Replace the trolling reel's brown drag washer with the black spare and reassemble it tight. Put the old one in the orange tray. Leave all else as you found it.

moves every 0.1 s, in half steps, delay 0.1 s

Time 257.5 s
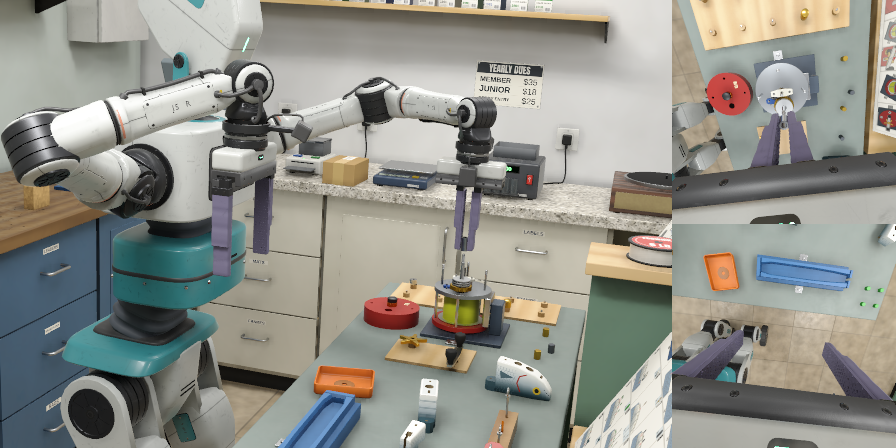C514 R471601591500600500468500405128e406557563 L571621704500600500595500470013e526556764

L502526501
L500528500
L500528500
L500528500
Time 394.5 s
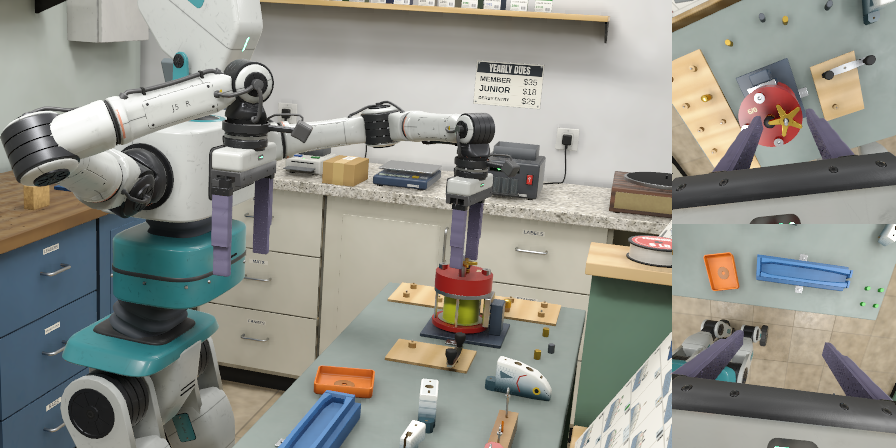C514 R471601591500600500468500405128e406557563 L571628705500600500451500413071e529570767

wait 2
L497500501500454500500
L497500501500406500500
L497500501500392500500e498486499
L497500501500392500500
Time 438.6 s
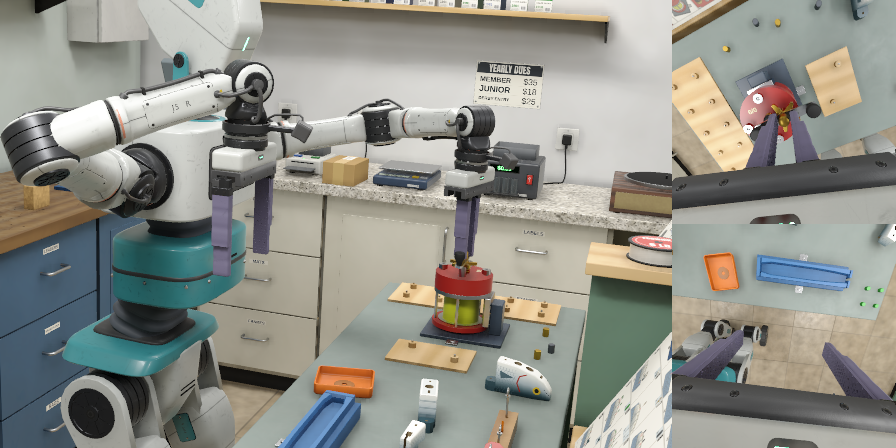C514 R471601591500600500468500405128e406557563 L571624704500600500445500417027e529569766

hold
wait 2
L500500500500450500500
L500500500500402500500
L499500497500386500500e499486494
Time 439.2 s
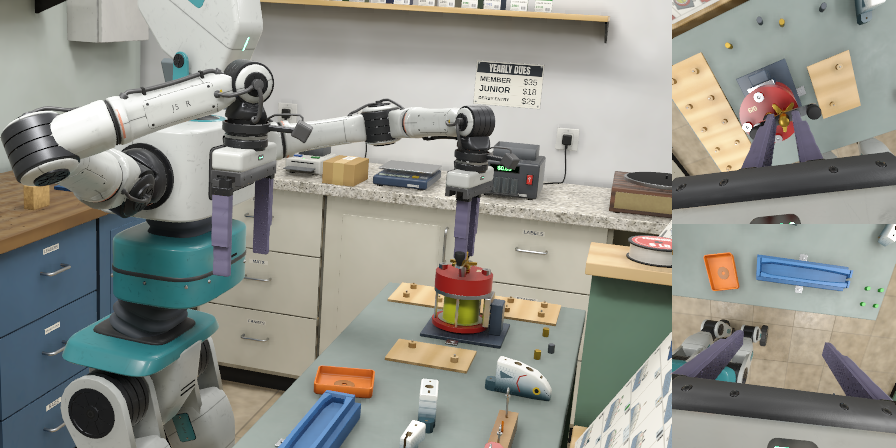C514 R471601591500600500468500405128e406557563 L571624704500600500449500414027e529569766

L499500497500384500500
L500498500500384500500
L501500503500386500500
L502500501500386500500
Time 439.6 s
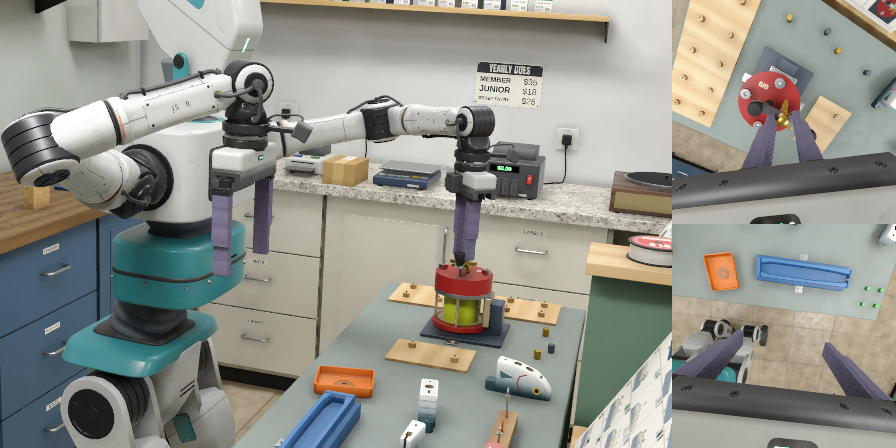C514 R471601591500600500468500405128e406557563 L571624704500600500543500410027e529567765

L500500500500384500500
L498500499500384500500
L500500500498386499500
L500500500498386499500e498488503
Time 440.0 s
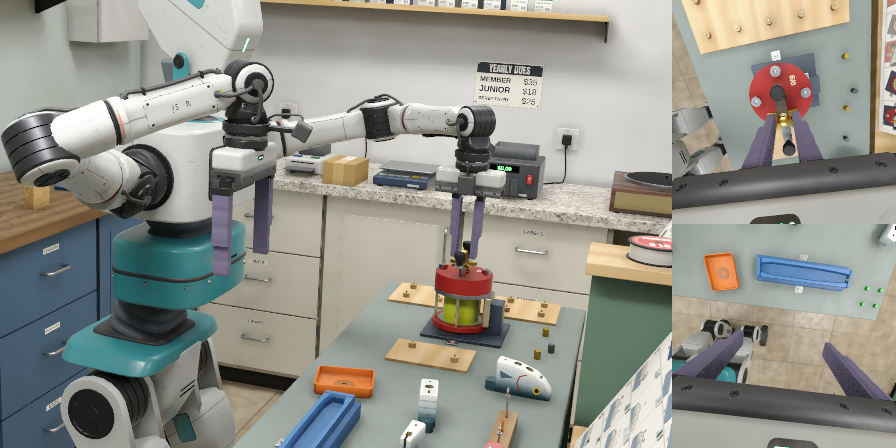C514 R471601591500600500468500405128e406557563 L571624704500600501597500476027e529566765

L500500500500384500500
L500500500500384500500
L500500500500386500500
L500500500500386500500
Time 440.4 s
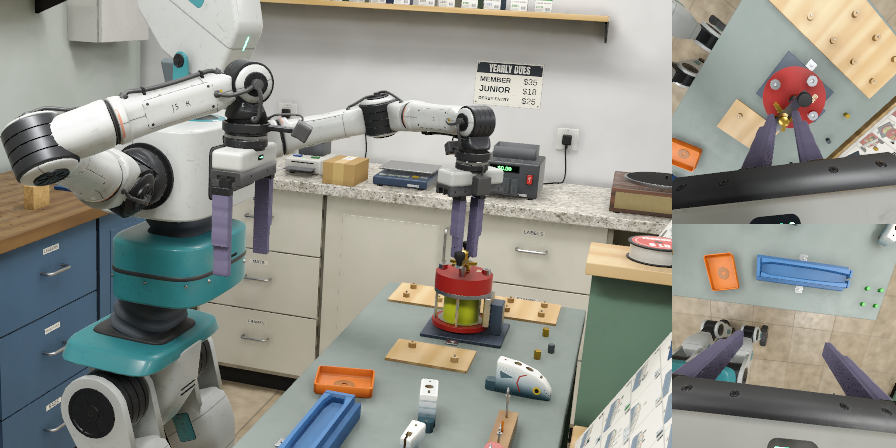C514 R471601591500600500468500405128e406557563 L571624704500600500580500560027e528564765

L500500500500384500500
L500500500500384500500e496486499
L500500500500386500500
L500500500500386500500
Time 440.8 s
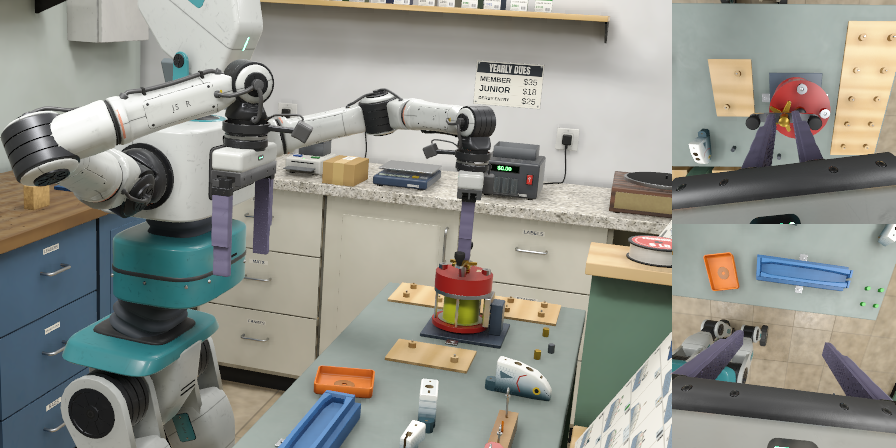C514 R471601591500600500468500405128e406557563 L571625704500600500504500600027e528562765

L500500500500384500500
L500498500500384500500
L500500500500386500500
L500500500502386501500
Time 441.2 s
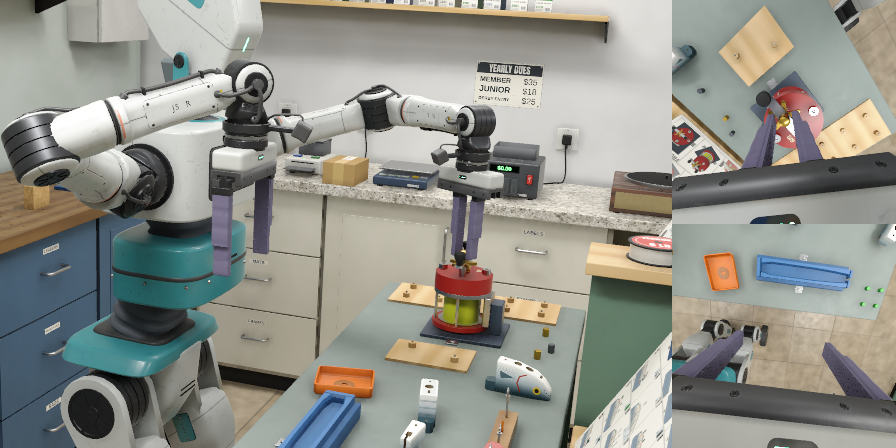C514 R471601591500600500468500405128e406557563 L571624704500600500433500574027e527560765

L500500500502392501481e496486495
L500500500500434500500
L500500500500478500500
hold
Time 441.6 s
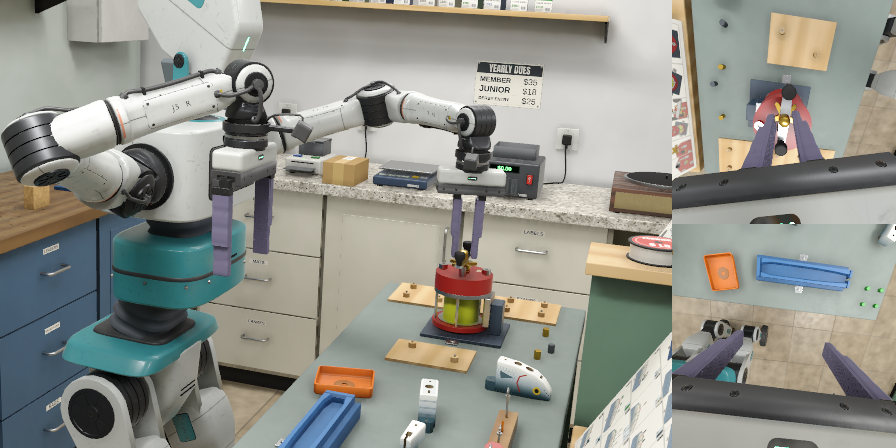C514 R471601591500600500468500405128e406557563 L571624704500600500400500501027e527558765

L500500500
hold
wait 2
L500500500500550500500
L500500500500598500500
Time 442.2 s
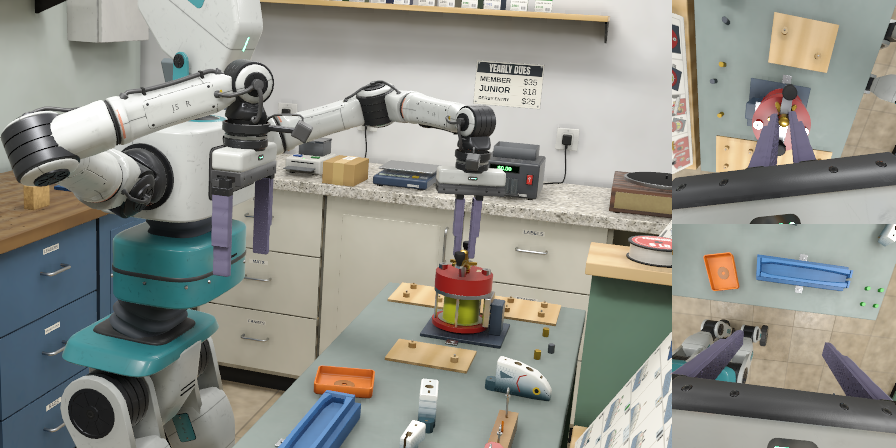C514 R471601591500600500468500405128e406557563 L571624704500600500400500499017e527558765

L500500500500612500500
L500500500500614500500
L500500500500616500500
L500500500500616500500e501506503
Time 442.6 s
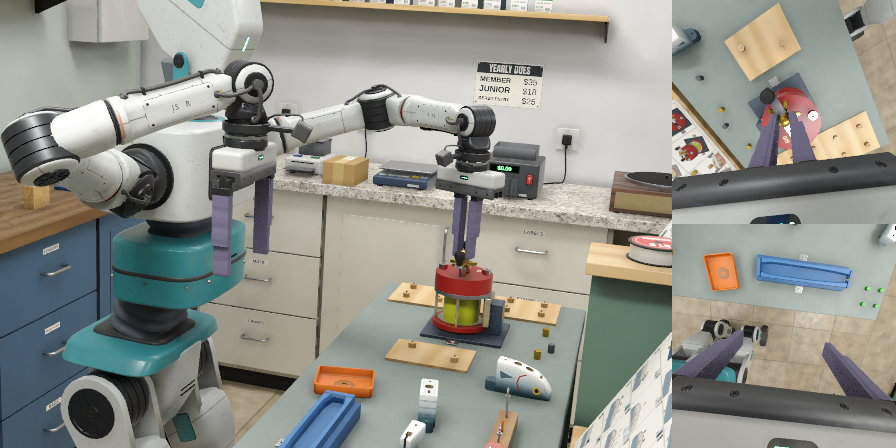C514 R471601591500600500468500405128e406557563 L571624704500600500430500572017e527561765

L500500500500616500500
L501500498500616500500
L501500498500614500500
L501500498500614500500
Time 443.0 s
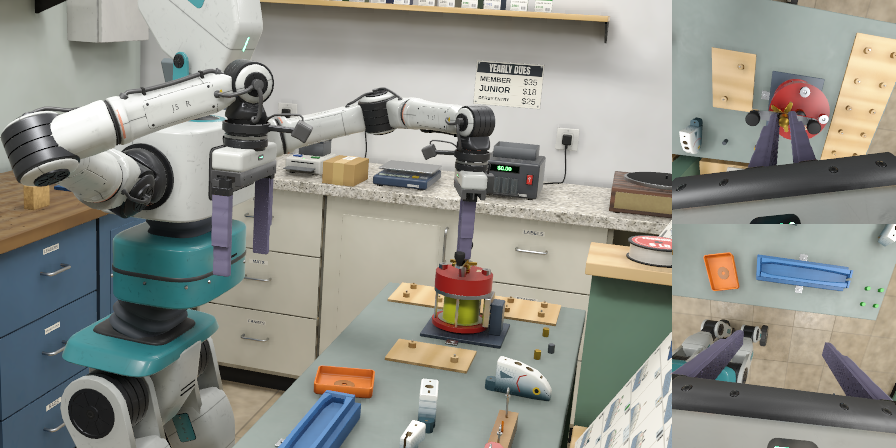C514 R471601591500600500468500405128e406557563 L571624704500600500512500599017e528563765

L501500498500616500500
L501500498500616500500e500502500
L501500498500614500500
L501500498499614502500
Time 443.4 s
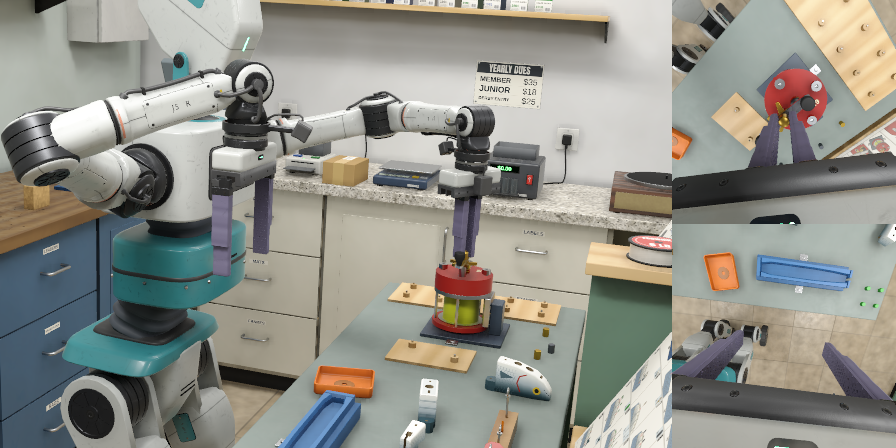C514 R471601591500600500468500405128e406557563 L571624704500600500584500554017e528564766

L501500498500616500500
L501500498500616500500
L499500497500616500500
L499500497500616500500
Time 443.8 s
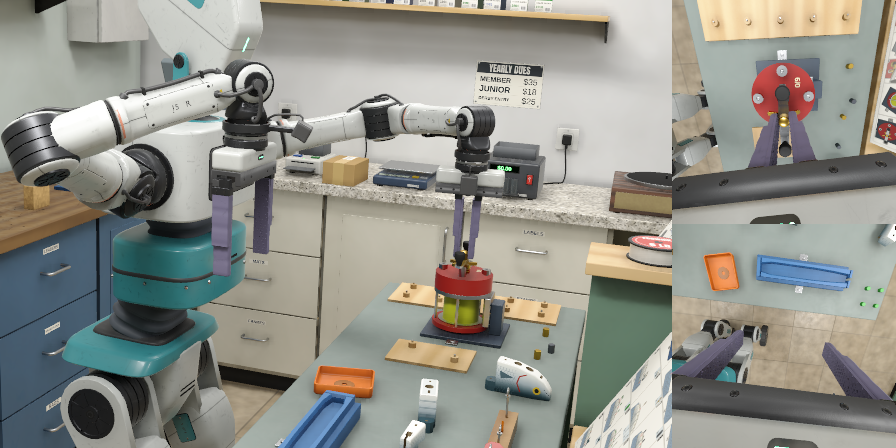C514 R471601591500600500468500405128e406557563 L571625704500600500595500469017e529566766

L499500497500614500500e501500498
L499500497500614500500
L498500499500616500500
L498500499500616500500
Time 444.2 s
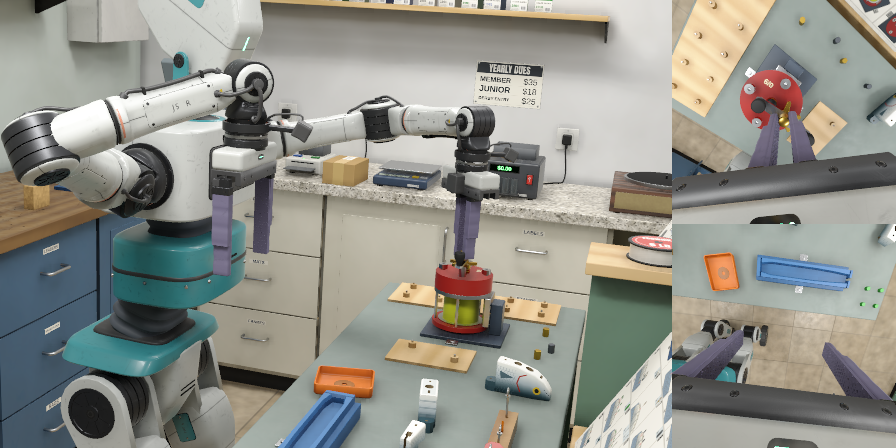C514 R471601591500600500468500405128e406557563 L571625704500600500537500407017e529567766

L498500499500616500500
L498500499502608501510
L498500499502566501500
L498500499500522500500
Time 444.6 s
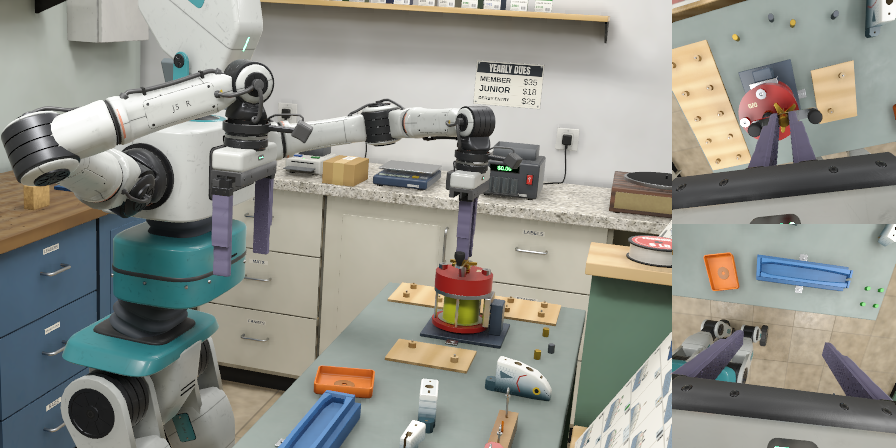C514 R471601591500600500468500405128e406557563 L571625704500600500453500412017e529569765

hold
L500500500
hold
hold
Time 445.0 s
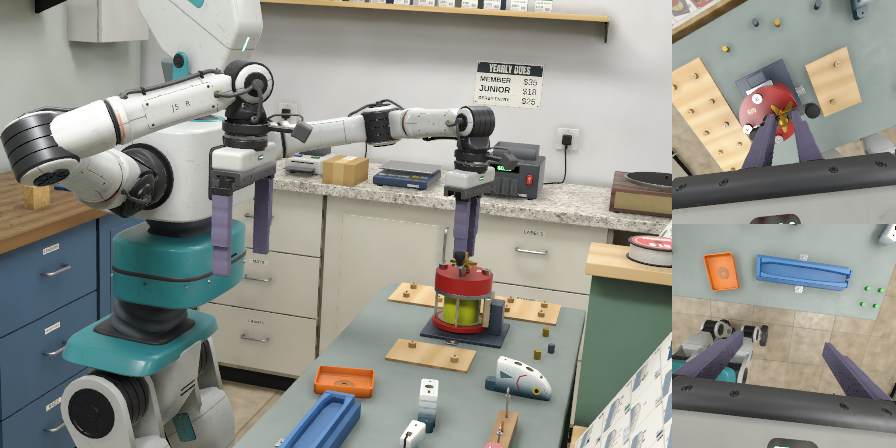C514 R471601591500600500468500405128e406557563 L571625704500600500445500417027e529569765

hold
L500500500500454500500
L500500500500406500500e498488499
L500500500500390500500
L500500500500390500500
